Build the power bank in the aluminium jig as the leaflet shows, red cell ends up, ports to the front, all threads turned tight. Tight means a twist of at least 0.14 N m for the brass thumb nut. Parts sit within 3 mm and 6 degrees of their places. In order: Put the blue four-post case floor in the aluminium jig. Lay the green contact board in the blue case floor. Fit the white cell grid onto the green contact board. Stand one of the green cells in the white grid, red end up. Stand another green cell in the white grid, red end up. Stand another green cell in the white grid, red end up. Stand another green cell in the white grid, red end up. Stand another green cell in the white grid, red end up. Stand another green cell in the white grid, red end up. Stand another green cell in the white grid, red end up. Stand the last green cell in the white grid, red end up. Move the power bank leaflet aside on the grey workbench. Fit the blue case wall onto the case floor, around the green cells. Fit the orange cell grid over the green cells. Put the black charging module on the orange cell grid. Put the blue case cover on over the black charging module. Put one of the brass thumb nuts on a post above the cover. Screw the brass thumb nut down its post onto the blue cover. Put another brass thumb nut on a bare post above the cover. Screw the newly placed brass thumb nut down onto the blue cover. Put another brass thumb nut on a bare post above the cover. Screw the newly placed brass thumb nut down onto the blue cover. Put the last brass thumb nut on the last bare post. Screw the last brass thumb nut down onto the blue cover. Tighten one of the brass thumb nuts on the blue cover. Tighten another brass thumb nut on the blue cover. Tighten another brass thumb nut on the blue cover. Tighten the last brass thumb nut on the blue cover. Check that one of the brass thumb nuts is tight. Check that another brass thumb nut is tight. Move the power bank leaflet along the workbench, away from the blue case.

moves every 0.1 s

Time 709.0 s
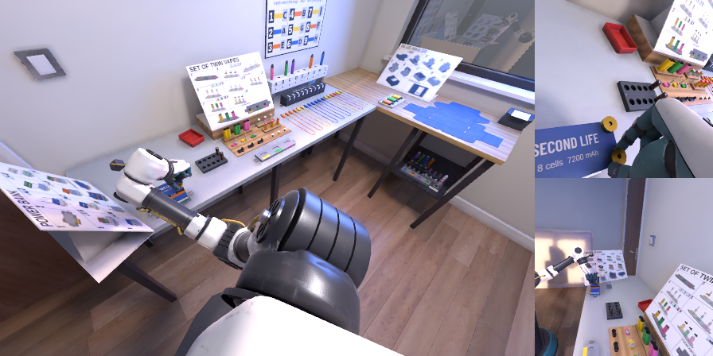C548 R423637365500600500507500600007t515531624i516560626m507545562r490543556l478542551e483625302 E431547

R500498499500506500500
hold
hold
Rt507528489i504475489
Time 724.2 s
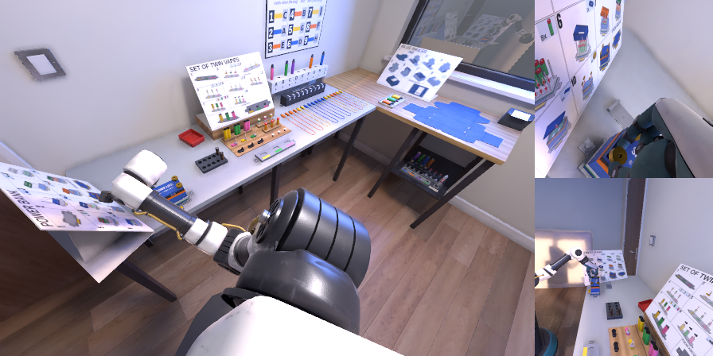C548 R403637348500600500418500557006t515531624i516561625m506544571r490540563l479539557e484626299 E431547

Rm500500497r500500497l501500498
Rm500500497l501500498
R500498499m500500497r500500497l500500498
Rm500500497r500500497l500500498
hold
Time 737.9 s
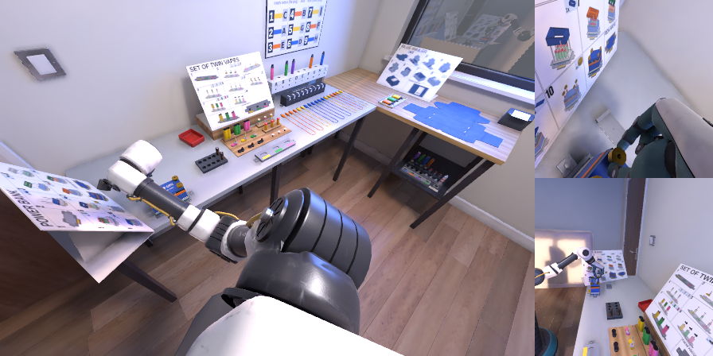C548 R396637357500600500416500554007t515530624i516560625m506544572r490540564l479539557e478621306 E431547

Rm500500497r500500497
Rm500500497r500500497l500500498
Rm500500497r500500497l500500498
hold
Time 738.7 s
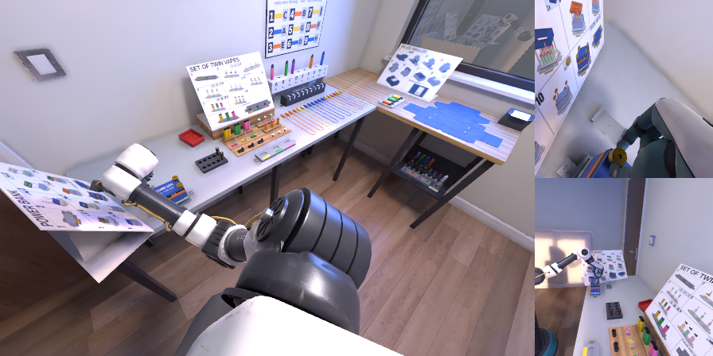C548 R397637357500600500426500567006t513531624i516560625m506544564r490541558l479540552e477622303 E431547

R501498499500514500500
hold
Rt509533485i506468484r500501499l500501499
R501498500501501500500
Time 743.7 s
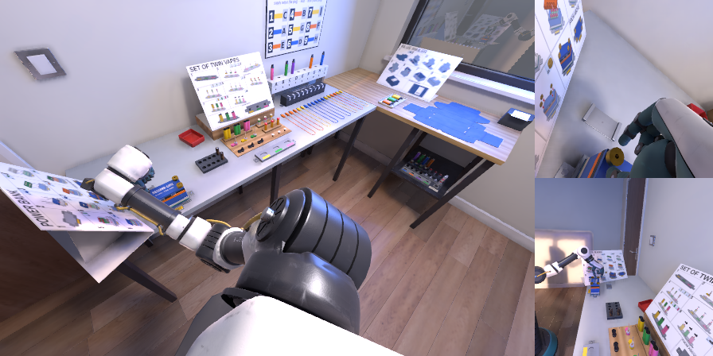C548 R397636357500600500435500576016t515525624i515569626m507543574r490540566l478539559e474621300 E431547

hold
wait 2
R505488502500499500500
R511479506500497500500
R521481516500492501500
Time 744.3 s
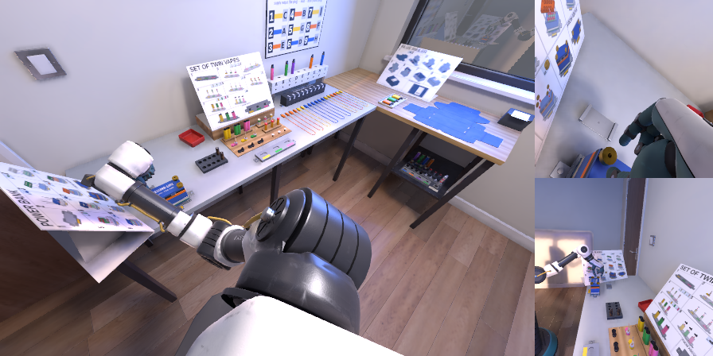C548 R399632358500600500434500575016t515525624i515569626m507543574r490540566l478539559e475621303 E431547

R531491524500488500500
R538496528500487500500
R536498526500488500500
R527502519500490500500
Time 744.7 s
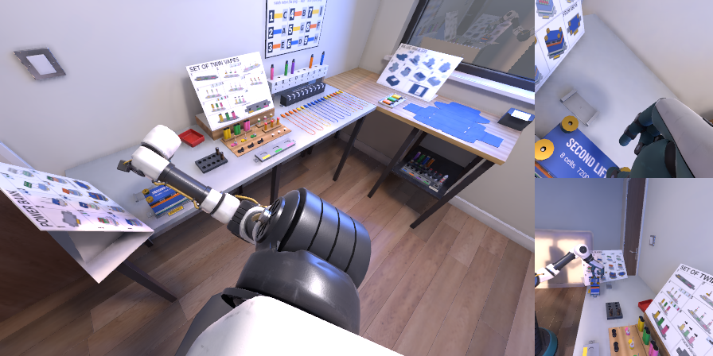C548 R410630368500600500424500565016t515525624i515569626m507543574r490540566l478539559e493619319 E431547

R518506512500493500500
R508505505
hold
hold
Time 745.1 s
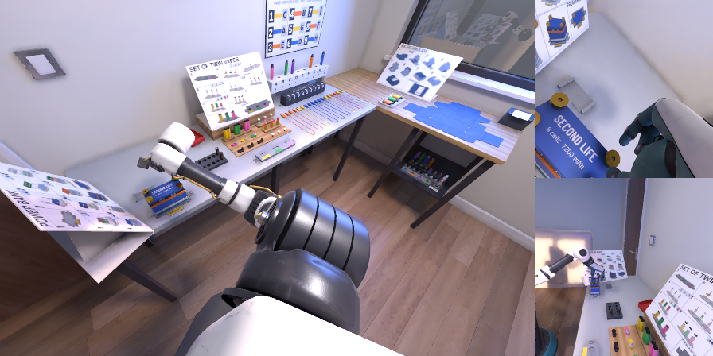C548 R416633372500600500419500558016t515525624i515569626m507543574r490540566l478539559e501617325 E431547

hold
hold
R501499499500506500500
R501499499500513500500
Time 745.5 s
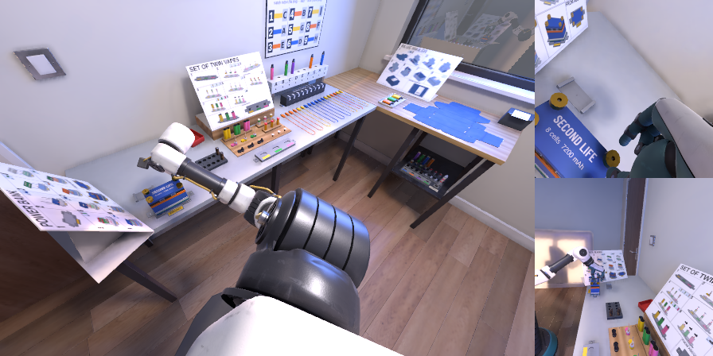C548 R416633373500600500419500559016t515525624i515569626m507543574r490540566l478539559e501617324 E431547

R500500499500517500500
R500500499500517500500
R500500499501516500500
R501499499501516500500
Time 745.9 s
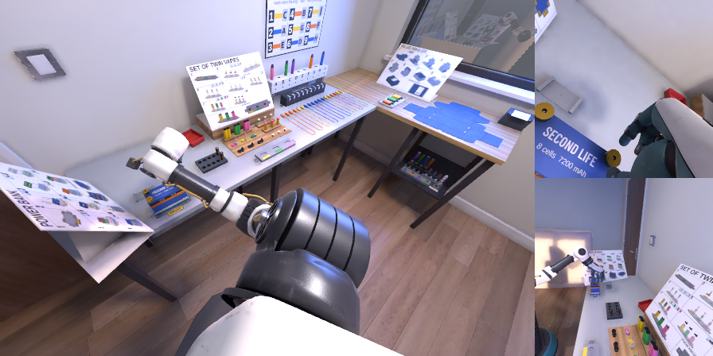C548 R417633373500600500435500576016t515525624i515569626m507543574r490540566l478539559e495620319 E431547

R501500499500516500500
R501500499500516500500
R500500499500516500500
R500500499501515500500
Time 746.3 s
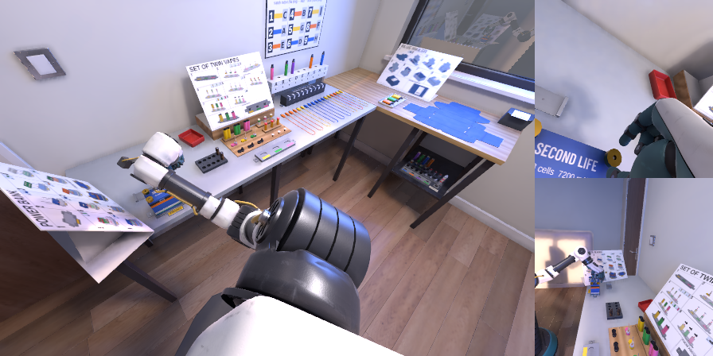C548 R417634373500600500454500589016t515525624i515569626m507543574r490540566l478539559e490621314 E431547

R501503499501510499500
R501505499
R501504499500500500500
hold
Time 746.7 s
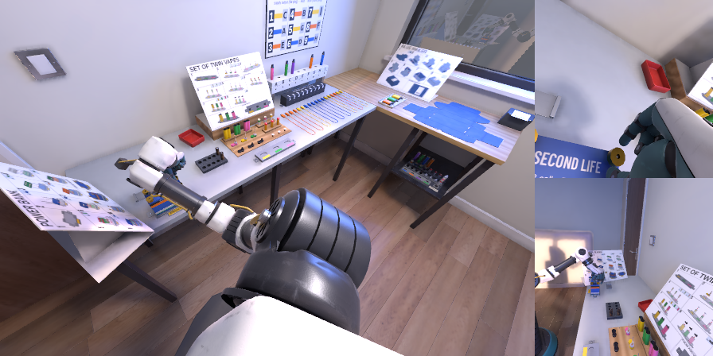C548 R417636373500600500464500593016t515525624i515569626m507543574r490540566l478539559e488622312 E431547

hold
R500498498
hold
hold
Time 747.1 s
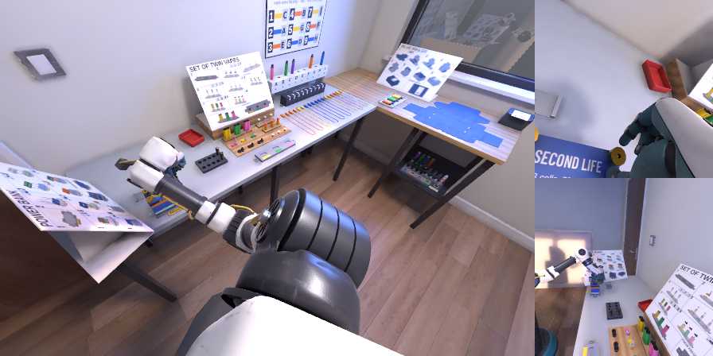C548 R417637373500600500464500593016t515525624i515569626m507543574r490540566l478539559e488622312 E431547

hold
R501499499
Rt500505500i500494500
R500500499
R500499499i501494500
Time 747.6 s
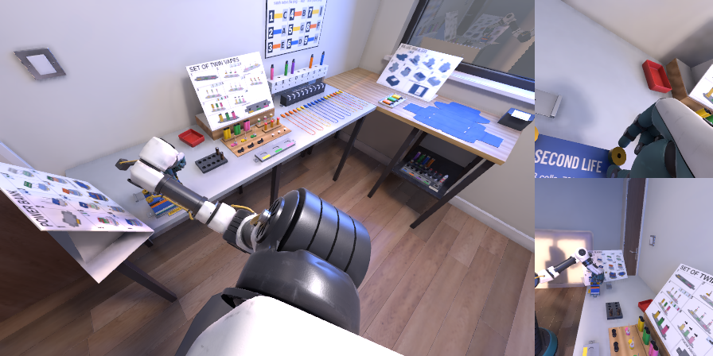C548 R417637373500600500464500593011t515528624i515565626m507543574r490540566l478539559e488622312 E431547

Rt500504500i501493500
Rt500499500i501494500
Rt500502500i500496499
Rt501509497i501491496m500500498r500500499l501500499
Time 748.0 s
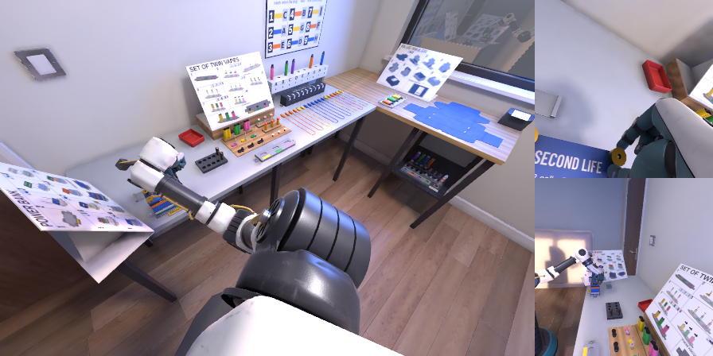C548 R417637373500600500464500593009t515529625i515561626m507543574r490540566l478539559e488622312 E431547

Rt501516495i502486494m500500497r500500497l501501497
Rt502518494i503484494
Rm500500497r500500497
Ri503484494m500500497r500500497l501500498
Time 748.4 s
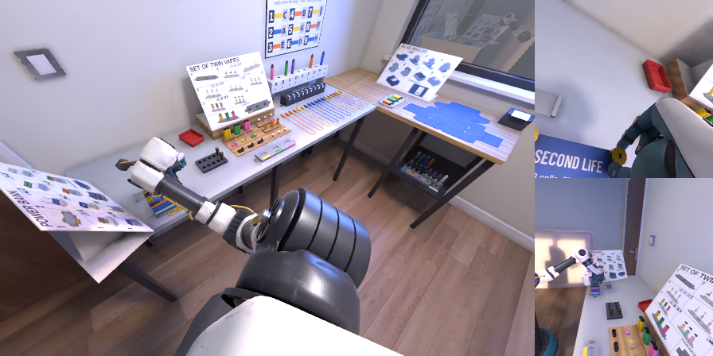C548 R417637373500600500464500593006t515531624i516561625m507543571r490540562l479540556e488622312 E431547

Rm500500497l500500498
Rm500500497r500500497l500500498
Rm500500497r500500497l500500498
hold
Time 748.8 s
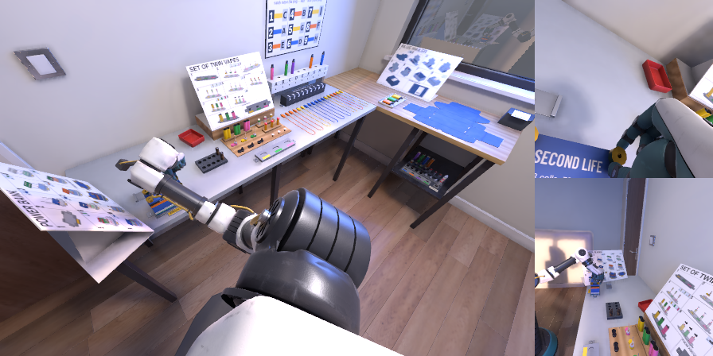C548 R417637373500600500464500593006t515531624i516561625m507544567r490540559l479540554e488622312 E431547

Rm500500497r500501498l500501498
hold
hold
Rm500501498r499501499l500501499
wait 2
